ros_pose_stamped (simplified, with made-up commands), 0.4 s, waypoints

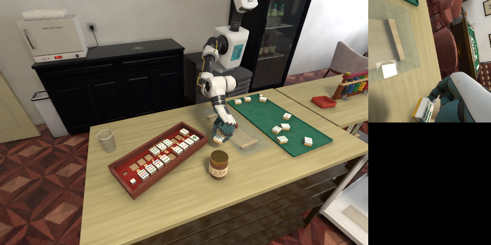R 625 -561 84, 9 -46 -88, 94 33 -8, 21, tips 15 22 124, 16 71 126, 6 45 63, -10 42 56, -22 42 51. Base. Camera 1071 -984 611, -70 39 -60, 50 86 -3
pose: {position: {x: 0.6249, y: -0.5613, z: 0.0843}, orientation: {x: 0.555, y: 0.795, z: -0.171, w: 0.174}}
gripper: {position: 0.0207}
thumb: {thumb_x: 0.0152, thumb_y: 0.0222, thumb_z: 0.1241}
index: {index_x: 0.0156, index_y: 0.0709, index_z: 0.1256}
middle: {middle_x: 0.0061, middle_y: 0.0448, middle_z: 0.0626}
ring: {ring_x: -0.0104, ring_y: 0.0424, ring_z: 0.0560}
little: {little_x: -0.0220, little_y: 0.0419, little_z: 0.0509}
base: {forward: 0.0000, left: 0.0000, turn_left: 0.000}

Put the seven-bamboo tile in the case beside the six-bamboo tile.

pose: {position: {x: 0.5377, y: -0.7067, z: 0.0845}, orientation: {x: 0.583, y: 0.774, z: -0.182, w: 0.167}}
gripper: {position: 0.0055}
thumb: {thumb_x: 0.0162, thumb_y: 0.0359, thumb_z: 0.1213}
index: {index_x: 0.0172, index_y: 0.0572, index_z: 0.1225}
middle: {middle_x: 0.0061, middle_y: 0.0448, middle_z: 0.0625}
ring: {ring_x: -0.0106, ring_y: 0.0426, ring_z: 0.0559}
little: {little_x: -0.0214, little_y: 0.0414, little_z: 0.0511}
base: {forward: 0.0001, left: -0.0001, turn_left: 0.000}
